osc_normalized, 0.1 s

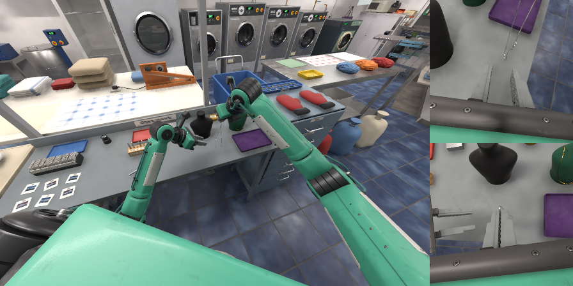R 628 144 1083, 39 43 -81, 73 -68 -2, 1. L 575 222 975, 58 -50 -65, -65 -76 0, 28. Camera 133 25 1456, 67 20 -72, 29 -96 0

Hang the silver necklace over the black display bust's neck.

[0.001, 0.002, 0.058, 0.017, -0.024, 0.016, 0.91, 0.057, -0.035, -0.008, 0.000, 0.000, 0.000, 0.50]
